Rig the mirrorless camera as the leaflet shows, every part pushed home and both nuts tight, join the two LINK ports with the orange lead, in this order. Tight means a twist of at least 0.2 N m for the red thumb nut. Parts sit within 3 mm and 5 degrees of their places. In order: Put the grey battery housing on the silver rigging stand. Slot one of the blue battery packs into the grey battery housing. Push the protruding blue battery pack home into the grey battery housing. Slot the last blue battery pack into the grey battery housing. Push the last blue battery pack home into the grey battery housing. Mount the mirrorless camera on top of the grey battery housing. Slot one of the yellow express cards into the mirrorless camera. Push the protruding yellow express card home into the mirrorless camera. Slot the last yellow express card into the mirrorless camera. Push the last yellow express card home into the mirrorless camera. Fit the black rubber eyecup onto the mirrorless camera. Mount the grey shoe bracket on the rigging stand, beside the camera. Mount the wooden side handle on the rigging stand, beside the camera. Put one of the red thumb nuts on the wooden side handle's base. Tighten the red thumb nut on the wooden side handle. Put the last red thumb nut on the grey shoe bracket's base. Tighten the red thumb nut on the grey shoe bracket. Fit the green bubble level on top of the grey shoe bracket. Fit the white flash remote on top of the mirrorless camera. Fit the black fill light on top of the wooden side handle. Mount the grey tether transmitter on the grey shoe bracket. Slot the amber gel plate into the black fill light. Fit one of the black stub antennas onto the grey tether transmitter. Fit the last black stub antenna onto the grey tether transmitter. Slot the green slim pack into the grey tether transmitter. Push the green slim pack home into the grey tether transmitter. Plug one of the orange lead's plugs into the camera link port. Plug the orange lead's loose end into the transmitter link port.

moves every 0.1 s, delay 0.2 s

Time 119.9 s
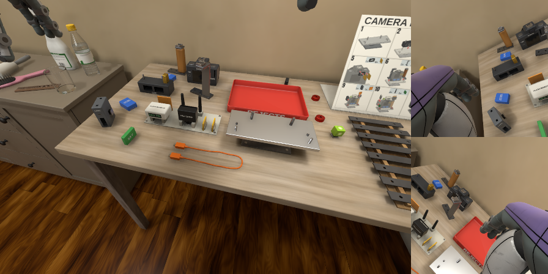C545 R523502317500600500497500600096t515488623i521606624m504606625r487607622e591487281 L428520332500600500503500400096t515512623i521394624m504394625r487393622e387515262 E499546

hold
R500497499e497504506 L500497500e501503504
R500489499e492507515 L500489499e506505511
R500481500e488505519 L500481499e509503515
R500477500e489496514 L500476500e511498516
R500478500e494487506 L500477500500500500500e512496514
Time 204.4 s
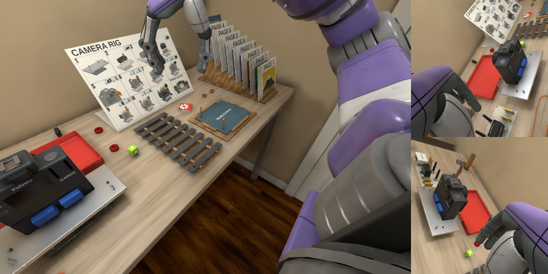C542 R490525329500600500400500498059t515509624i521584625m504584625r487584621e572521335 L403523222500600500519500402030t515484624i515423625m507456574r490460566e418517140 E450543

Lt500506501i501492501m499500510
Lt500515501i504485501m498492530
Lt500523499i507477499m499464546
Lt500522498i506483499m500441539
Li505488498m501453520
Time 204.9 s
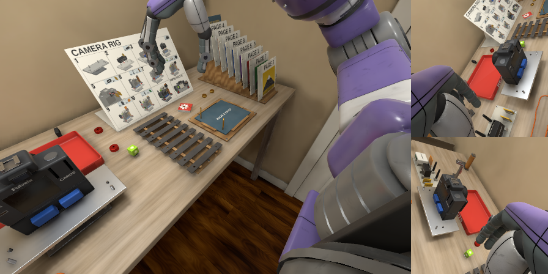C542 R490525329500600500400500498059t515509624i521584625m504584625r487584621e572521335 L403523222500600500519500402056t515498625i519407626m505448605r490460566e418517140 E450543

Lm502472503
Lm501488500
hold
Li500499500
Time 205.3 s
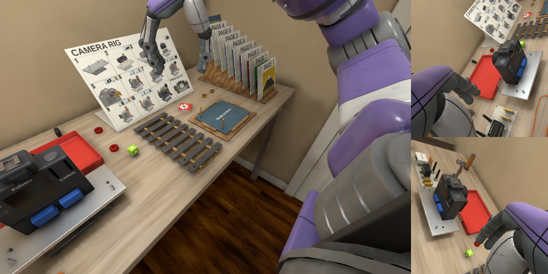C542 R490525329500600500400500498059t515509624i521584625m504584625r487584621e572521335 L403523222500600500519500402096t515512623i524395624m506398625r490460566e418517140 E450543

Lt500495501i500503501m500501500
L500507505501503502500t500489501i500510501m500507500
L499518512501507505500t500485501i500513501m500511500
L499531520502513508500t500487501m500512500
L498540526503517510500t500488500i500509499m500512500
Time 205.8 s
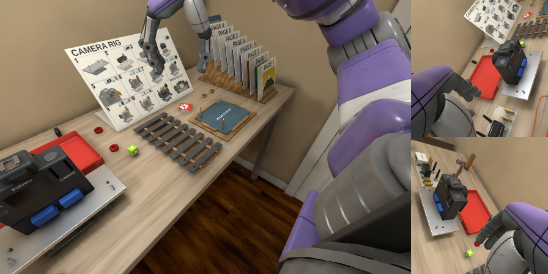C542 R490525329500600500400500498059t515509624i521584625m504584625r487584621e572521335 L403525224498600501516501401089t515504624i523402626m506399625r490460566e418518140 E450543

L498545530503519512500t500488500i500510500m500512500
L498546530504519513500t500488500i500511500m500512500
L498548531504520513500t500489500i500512500m500512500
L498547530504519512500t500491500i500512500m500512500
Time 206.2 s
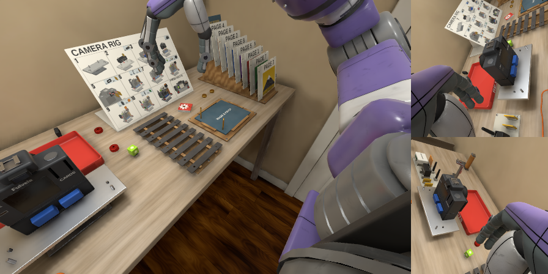C542 R490525329500600500400500498059t515509624i521584625m504584625r487584621e572521335 L401541235484599506492504400059t515489625i523415626m506414626r490460566e417521141 E450543

L498548531504520512500t500491500i500512500m500512500
L498547531504520513500t500491500i500512500m500512500e487506518
L497547530504519513500t500490500i500511500m500512500e487505521
L496547530504519513500t500496500i500506500m500506500e487509522
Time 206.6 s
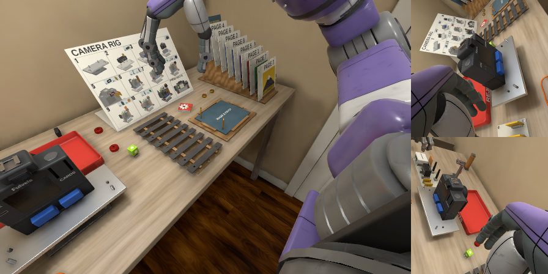C542 R490525329500600500400500498059t515509624i521584625m504584625r487584621e572521335 L400561248471594517464505407033t515477625i523430626m506429626r490460566e412524147 E450543

L497547526503517511500t500495500i500504500m500504500e488514521
L498544521502514509500t501498499i500502499m500502499e490515519
L498535512502508506500t500499500i500501500m500501500e494510513
L499522505t500499500
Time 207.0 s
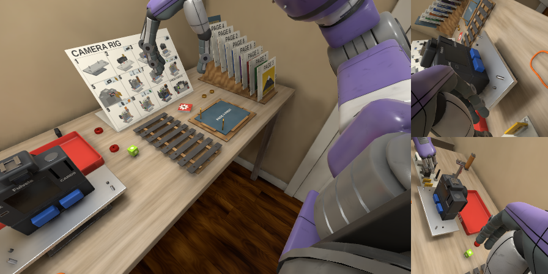C542 R489526329500600500400500498059t515509624i521584625m504584625r487584621e572522335 L398580260461587530441501420017t515470625i524438626m506438626r490460566e407530156 E450543

L500511500t500499500
Lt500498500m500501500
hold
hold
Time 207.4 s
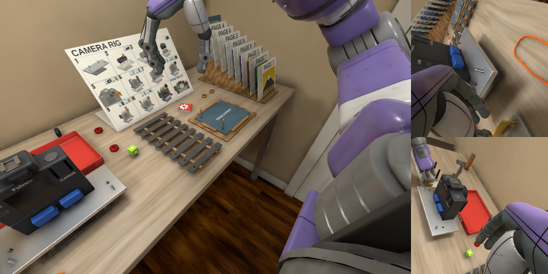C542 R489525329500600500400500498059t515509624i521584625m504584625r487584621e572522335 L398588262460585533437500422015t515468625i524439626m506438626r490460566e406531157 E450543

L499504501
L499508501
L500512501
L500513500
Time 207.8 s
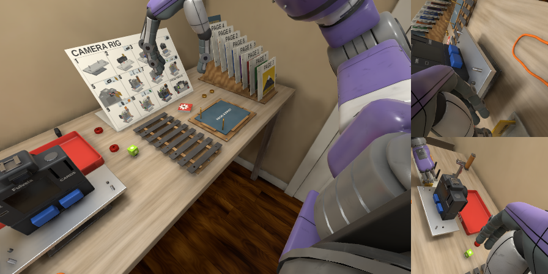C542 R489525329500600500400500498059t515509624i521584625m504584625r487584621e572522335 L397590262460585533437500422013t515467625i524439626m506439626r490460566e406532158 E450543

L500513500499501500500
L500512500
L500509500500500500500
L500506500
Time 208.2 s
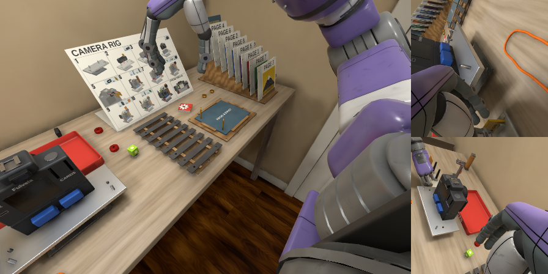C542 R490525329500600500400500498059t515509624i521584625m504584625r487584621e572522335 L398595262460586532436499423013t515467625i524439626m506439626r490460566e406533159 E450543

L500504499
Lm501499500
hold
Lm501498500
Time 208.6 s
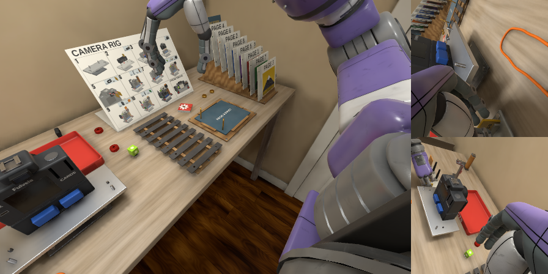C542 R489525329500600500400500498059t515509624i521584625m504584625r487584621e572522335 L397596262460586533437500423013t515467625i524439626m506441625r490460566e406534159 E450543

Lt500497500i500504500m500502500
Lt500494500i500506500m500504501
Li500506500
Lt500494500i500507500m500505500
Lt500495500i500506500m500506500
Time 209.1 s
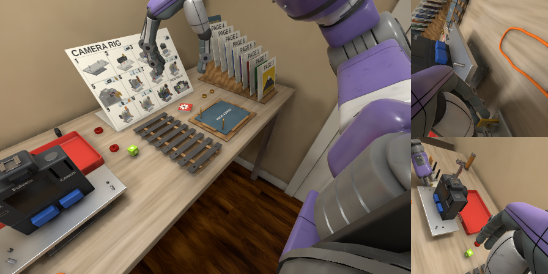C542 R490525329500600500400500498059t515509624i521584625m504584625r487584621e572522335 L397597262460586533437500423006t515464625i524443626m506443626r490460566e406534159 E450543

Lt500496499i499503499m500503499
Lt501488496i498506497m499505497r500500498
Lt502481491i498509495m499508494r500500497
Lt502478491i498509495m499508495
